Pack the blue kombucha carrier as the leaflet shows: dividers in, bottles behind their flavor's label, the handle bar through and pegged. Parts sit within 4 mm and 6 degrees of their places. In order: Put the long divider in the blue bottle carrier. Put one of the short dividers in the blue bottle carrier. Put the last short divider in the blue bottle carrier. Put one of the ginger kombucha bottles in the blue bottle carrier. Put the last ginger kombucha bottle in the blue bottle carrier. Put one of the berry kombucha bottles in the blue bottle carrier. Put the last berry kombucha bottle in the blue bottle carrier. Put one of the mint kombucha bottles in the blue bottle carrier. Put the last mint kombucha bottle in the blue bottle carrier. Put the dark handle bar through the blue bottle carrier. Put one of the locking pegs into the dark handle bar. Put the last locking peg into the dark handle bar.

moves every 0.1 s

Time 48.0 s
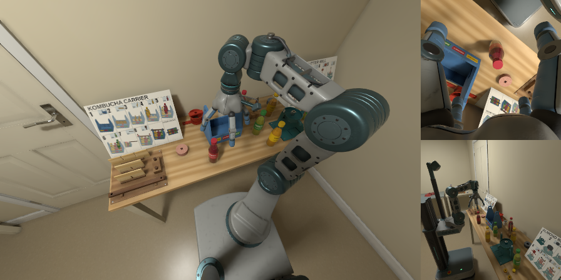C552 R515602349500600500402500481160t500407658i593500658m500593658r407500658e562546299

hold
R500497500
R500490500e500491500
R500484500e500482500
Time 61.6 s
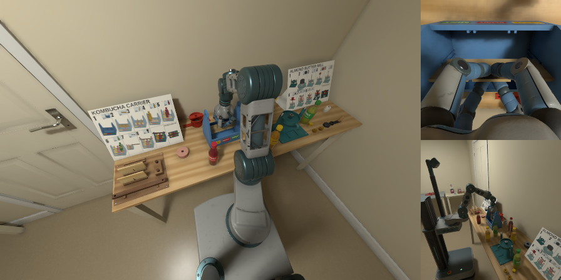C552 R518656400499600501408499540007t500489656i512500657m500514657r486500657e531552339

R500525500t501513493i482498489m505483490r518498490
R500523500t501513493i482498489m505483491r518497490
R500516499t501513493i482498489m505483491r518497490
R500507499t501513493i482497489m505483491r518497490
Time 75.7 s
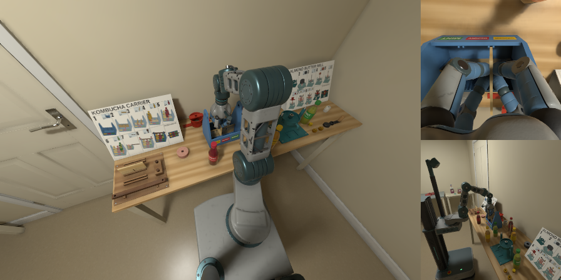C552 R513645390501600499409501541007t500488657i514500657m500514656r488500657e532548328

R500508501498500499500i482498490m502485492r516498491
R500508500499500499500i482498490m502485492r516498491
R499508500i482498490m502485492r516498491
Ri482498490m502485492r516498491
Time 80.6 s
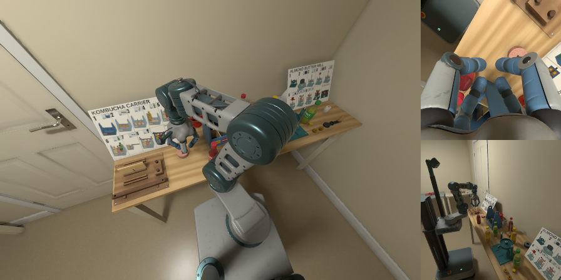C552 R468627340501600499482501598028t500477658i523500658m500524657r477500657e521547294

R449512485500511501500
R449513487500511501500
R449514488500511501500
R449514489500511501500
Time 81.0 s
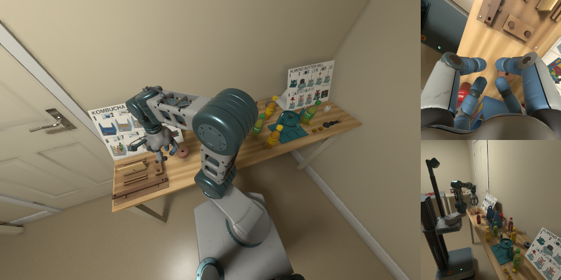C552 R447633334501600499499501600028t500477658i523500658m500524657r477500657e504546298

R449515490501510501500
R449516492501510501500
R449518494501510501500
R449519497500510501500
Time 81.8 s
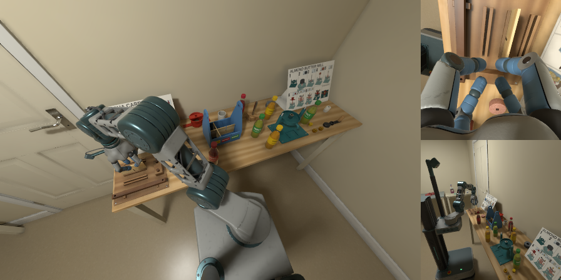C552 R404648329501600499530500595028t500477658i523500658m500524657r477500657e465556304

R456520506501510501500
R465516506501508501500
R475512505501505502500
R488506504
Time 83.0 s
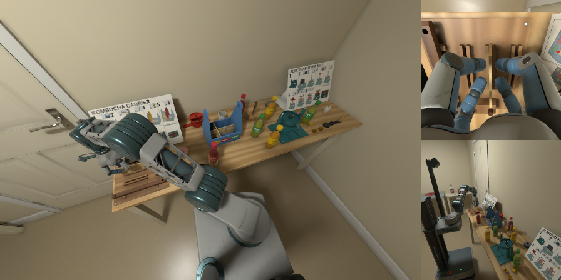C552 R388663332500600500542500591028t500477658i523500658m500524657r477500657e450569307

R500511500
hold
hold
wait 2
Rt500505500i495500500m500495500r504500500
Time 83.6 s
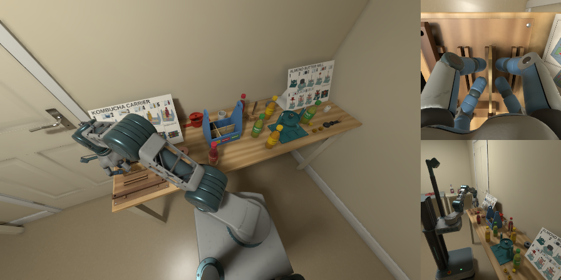C552 R388664332500600500542500591028t500477658i523500658m500524657r477500657e449570307

hold
Rt500505500i495500500m500495500r504500500
Rt500505500i495500500m500495500r505500500
Rt500505500i495500500m500495500
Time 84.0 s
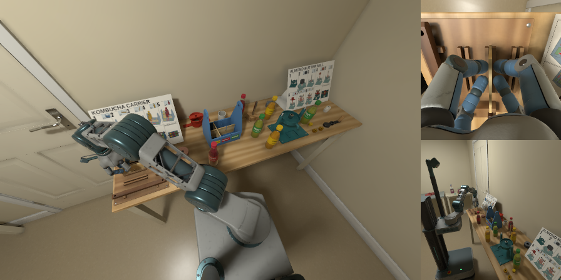C552 R388664332500600500542500591017t500483658i518500658m500518657r481500657e449570307

Rt500505500i495500500m500495500r505500500
Rt500501500i494500500m500495500r505500500
Ri500500499m500499500r505500500
Rt500505498i494500497m500495497r504500498
Rt500510495i488500493m500488493r510500494
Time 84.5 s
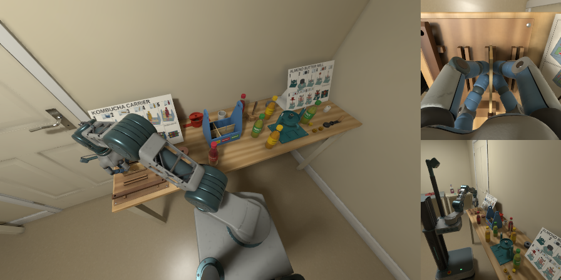C552 R388664332500600500542500591010t500486658i515500658m500515658r486500658e449570307

Rt500513493i481500490m500482490r516500490
Rt500512493i481500489m500482490r517500490
R501494500r516500491
R501483500t500511494r515500491
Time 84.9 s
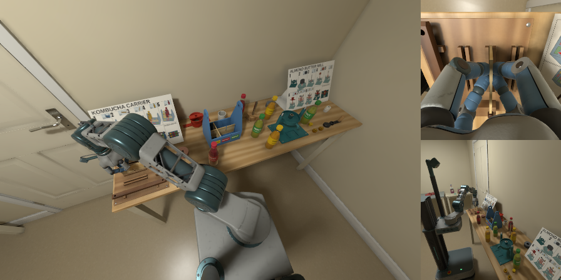C552 R388663332500600500542500591007t500487657i513500657m500513657r487500657e449570307

R504476500500499500500
R509476501500498500500i483500490
R519478502500497500500
R531478503500494500500
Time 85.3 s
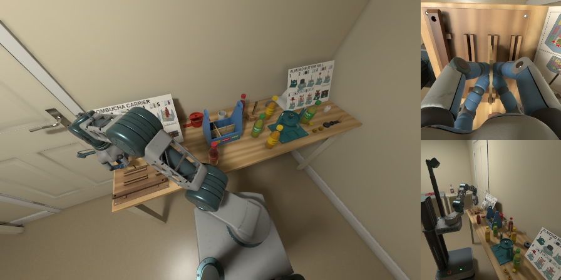C552 R394653332500600500539500592007t500488657i513500657m500513657r487500656e455564306

R541477504500492500500
R547476506500491500500
R549477506500491499500
R551478506500491499500
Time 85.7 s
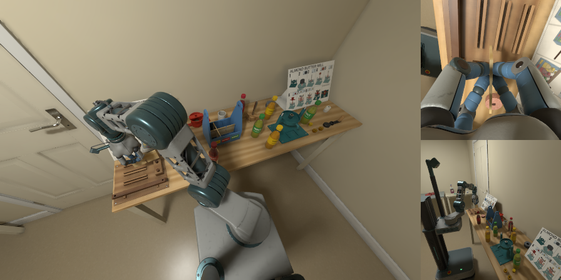C552 R413643335499600501526500596007t500488657i513500657m500513657r487500656e472553305

R551478506500490499500
R552478507499490499500
R551479508499490499500
R551480508500489499500
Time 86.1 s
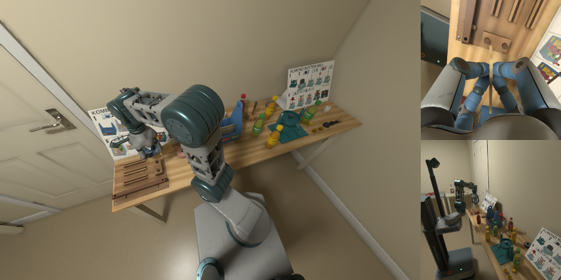C552 R435634338498600500512500599007t500488657i513500657m500513657r487500656e491547302

R551479508500489498500
R551479509500489498500
R551480510499489499500
R551480511499489499500
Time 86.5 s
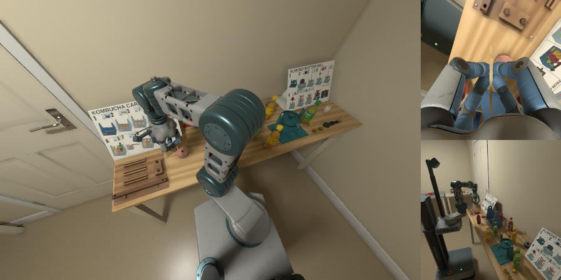C552 R456626342499600500496500600007t500488657i513500657m500513657r487500656e510546297

R551479512500489499500
R551480514500488499500
R550481516500487499500
R550482518499487499500
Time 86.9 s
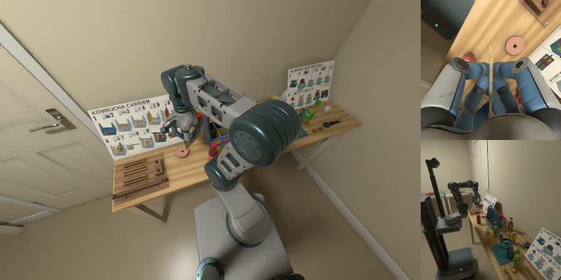C552 R477617348499600500478499597007t500488657i513500657m500513657r487500656e524548293

R549484520500487499500
R549487524500485499500
R547492528500484499500
R545499533500483499500
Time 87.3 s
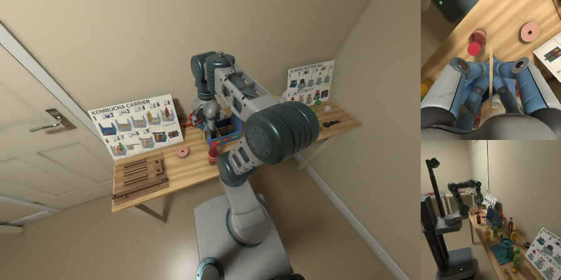C552 R498613358499600500457499590007t500488657i513500657m500513657r487500656e531548293

R541507535500482499500
R537515537500481499500
R533522538501481499500
R530527538501481499500
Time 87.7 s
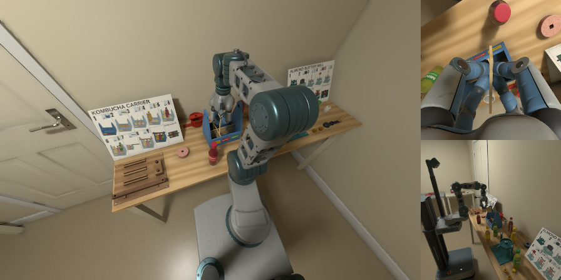C552 R513620373499600499434500575007t500488657i513500657m500513657r487500656e534546304

R527531536501481499500
R524535536501481500500
R522537535501481500500t500510495m501483490
R521537533501482500500
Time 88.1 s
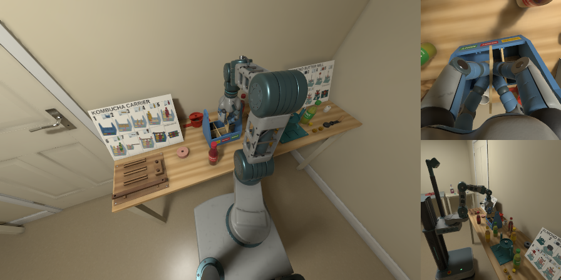C552 R523635388500600498416501554007t500487657i513500657m500513657r487500656e536546320

R517533528502484500500
R512525521502488500500
R506515513501493500500m501483490
R502507506501497499500m501483490
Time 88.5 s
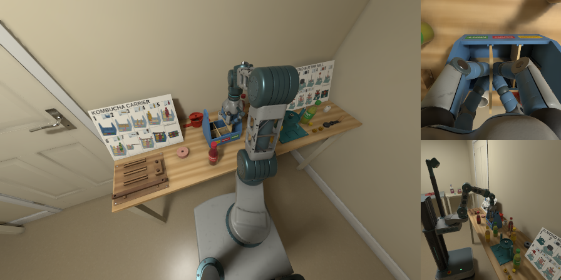C552 R528644396500600499409500541007t500487657i513500657m500513657r487500656e537549331

Rm501483490
R499500500501500500500m501483490
Rm501483490
Rm501483490
Rm501483490
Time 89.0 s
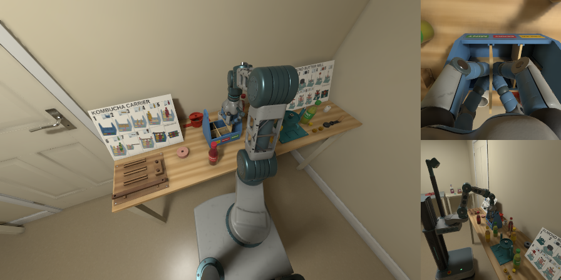C552 R528644396500600500409500541007t500487657i513500657m500513657r487500656e537549331

R500502500500500501500m502483490
R500505500m502483490
R500507500501499501500m502483490
R500508500501499501500m502483490
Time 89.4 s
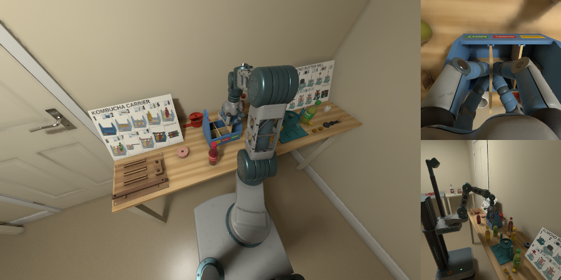C552 R528646396499600500408499540007t500487657i513500657m500513657r487500656e537549331

R500508500m502483490
R500508500m502483490
Rm502483490r515499491
Rm502484490r515499491
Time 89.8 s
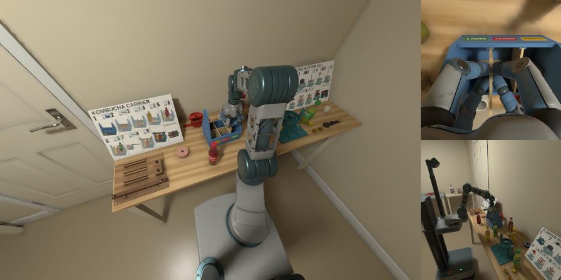C552 R528649396498600501408498540006t500487657i513500657m500513656r487500656e538549332

Rm502484491
Ri482499490m502484491r515499492
Ri482499490m502484491r515499492
R500498500i482499490m502484491r515499492
R500493500i483499490m502484491r515499492
R500490500i483499490m502483491r515499491
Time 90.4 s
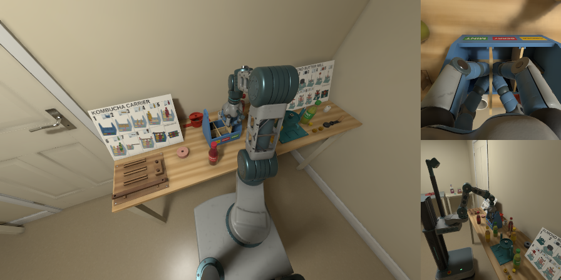C552 R528648396498600501408498540007t500487657i513500657m500513656r487500656e538549332

R500488500i483499490m502483491r515499491
R500491500i483499490m502483491r515499491
Ri483499490m502483490r515499491
R500499500i483499490m502483490r515499491
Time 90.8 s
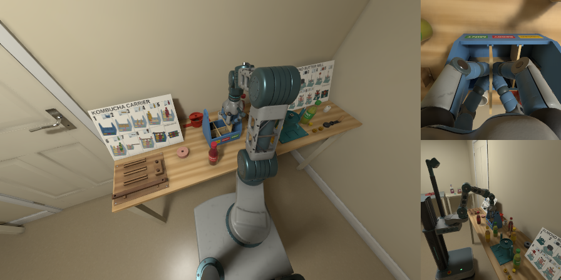C552 R528644396498600501408498540007t500487657i513500657m500513657r487500656e538549330

Ri483499490m502483490r515499491
Ri483499490m502483490r515499491
Ri483499490m502483490r515499491
R500503501498500500500i483499490m502483490r515499491
R500505503497500499500i483499490m502483490r515499491
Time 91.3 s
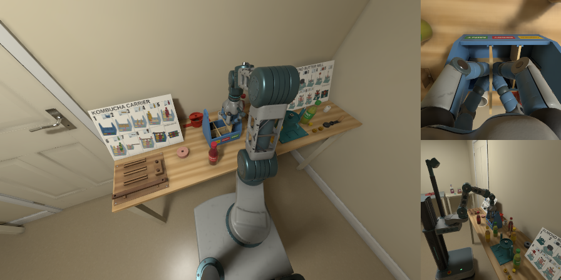C552 R528645396498600499408499540006t500487657i513500657m500513657r487500656e538549331

R500507503i483499490m502483490r515499491
R499507501499500500500i483499490m502483490r515499491
R500507500i483499490m502483490r515499491
R500507501i483499490m502483490r515499491
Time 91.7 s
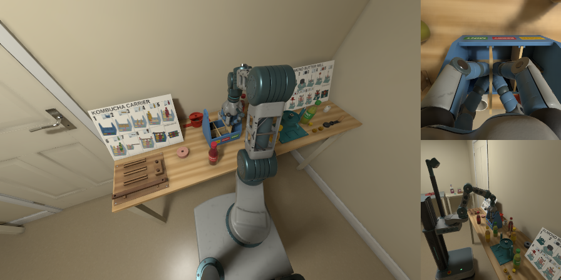C552 R528648397499600497408500540006t500487657i513500657m500513657r487500656e537550334

R500505500i483499490m502483490r515499491
Ri483499490m502483490r515499491
Ri483499490m502483490r515499491
Ri483499490m502483490r515499491
Ri483499490m502483491r515499492
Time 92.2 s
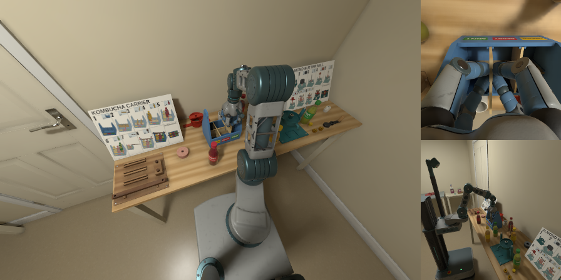C552 R528649397499600497408500540006t500487657i513500657m500513657r487500656e537550335

R500505500i483499490m502483491r515499492
R500515500i482499490m502483491r515499492
R500523500i483499490m502483490r515499491
R500527500i483498490m502483490r515498491
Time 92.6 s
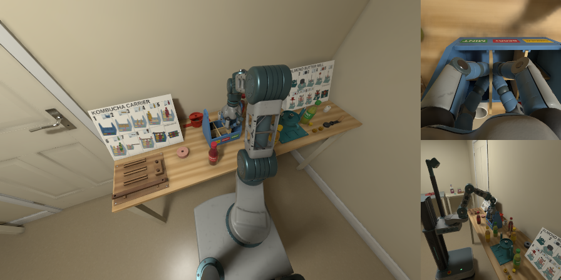C552 R528656397499600497408500540006t500487657i513500657m500513657r487500656e537551337

R500525500i483498490m502483490r515498491
R500522500i483498490m502483490r515498491
R500516499i483498490m502483490r515498491
Ri483498490m502483490r515498491
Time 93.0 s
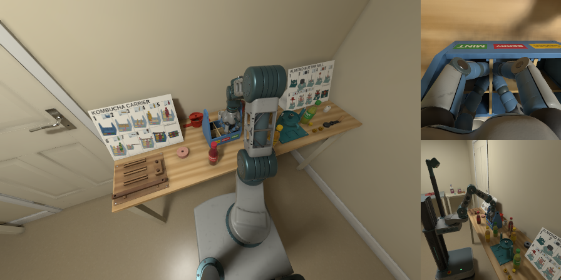C552 R528664396499600497408500540006t500487657i513500657m500513657r487500656e536554342

R500501500i483498490m502484490r515498491
Ri483498490m502484490r515498491
Ri483498490m502484491r515498492
Rt500508496i487499493m502487493r511499494
Rt500503499i495500498m501496498r504500498
Rt500499500i501500500m500501500r499500500
Rt500497500i503500500m500503500r497500500
Rt500495500i505500500m500505500r495500500
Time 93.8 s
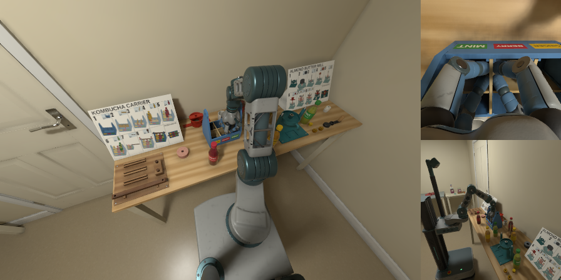C552 R528664397499600498408500540012t500485657i516500657m500516657r484500657e536554342

Rt500492500i507500500m500507500r492500500
Rt500493500i507500500m500507500r492500501
Rt500496500i504500500m500504500r497500501
R500498500t500499500i501500500m500501500
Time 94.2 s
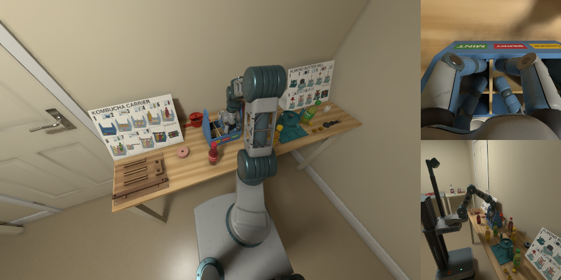C552 R528664397499600497408500540025t500478657i522500657m500522657r478500657e536554342

R500489500t500501500
R500479499
R497477493501503501500
R494479486502507501500
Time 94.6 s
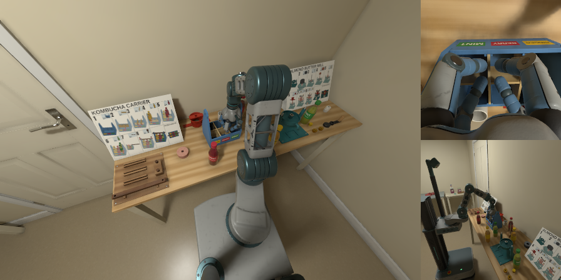C552 R527656395498600499410498543024t500479657i522500657m500522657r478500658e537551337

R494475477503511502500
R496469470504513503500
R504466468504514503500
R513468470504514503500t500494500i506500500m500506500r494500500
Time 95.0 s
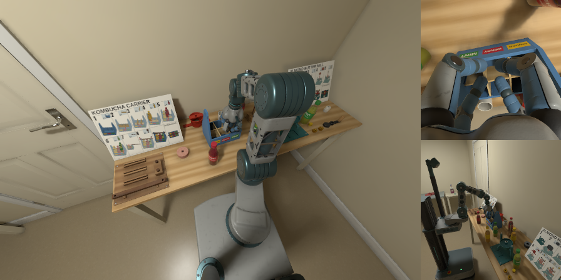C552 R527643383495600506419492559024t500478657i522500657m500522657r478500658e539546318

R524471474504515504500t500489500i510500500m500510500r489500500
R533473477504516504500r490500500e517503452
R541476482504517504500
R546480487504516504500
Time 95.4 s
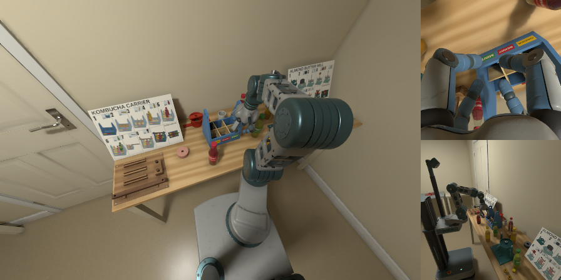C552 R541632375492598516436483575044t500468657i531500657m500531657r468500658e545547297

R549485492504516504500
R551488496505516504500
R552491500505516503500
R552494502505516503500
